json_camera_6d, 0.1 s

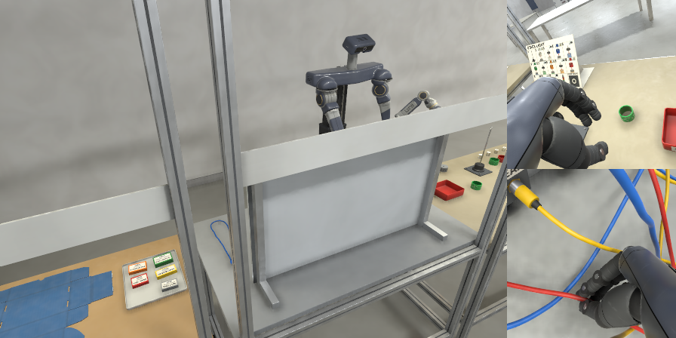R 595 190 1776, 45 75 49, -72 63 -30, 0, tips 15 40 125, 26 49 125, 6 47 124, -10 40 63, -21 39 57. L 1192 -262 2079, 9 98 16, -84 -1 54, 27, tips 15 -26 124, 23 -68 125, 6 -68 126, -10 -41 66, -22 -39 60. Base. Camera 1917, -5 -88 -48
{"right": {"position": [0.595, 0.190, 1.776], "rotation": [0.528, 0.214, -0.821, -0.718, 0.630, -0.297], "gripper": 0.000, "thumb": [0.015, 0.040, 0.125], "index": [0.026, 0.049, 0.125], "middle": [0.006, 0.047, 0.124], "ring": [-0.010, 0.040, 0.063], "little": [-0.021, 0.039, 0.057]}, "left": {"position": [1.192, -0.262, 2.079], "rotation": [-0.528, 0.187, -0.829, -0.844, -0.008, 0.536], "gripper": 0.027, "thumb": [0.015, -0.026, 0.124], "index": [0.023, -0.068, 0.125], "middle": [0.006, -0.068, 0.126], "ring": [-0.010, -0.041, 0.066], "little": [-0.022, -0.039, 0.060]}, "base": [0.000, 0.000, 0.000]}

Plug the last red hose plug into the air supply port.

{"right": {"position": [0.593, 0.186, 1.775], "rotation": [0.529, 0.214, -0.821, -0.718, 0.630, -0.298], "gripper": 0.000, "thumb": [0.019, 0.072, 0.109], "index": [0.018, 0.033, 0.118], "middle": [0.004, 0.034, 0.116], "ring": [-0.010, 0.040, 0.061], "little": [-0.020, 0.040, 0.055]}, "left": {"position": [1.192, -0.262, 2.079], "rotation": [-0.528, 0.186, -0.829, -0.844, -0.008, 0.536], "gripper": 0.027, "thumb": [0.015, -0.026, 0.124], "index": [0.023, -0.068, 0.125], "middle": [0.006, -0.068, 0.126], "ring": [-0.010, -0.041, 0.066], "little": [-0.022, -0.039, 0.060]}, "base": [0.000, 0.000, 0.000]}
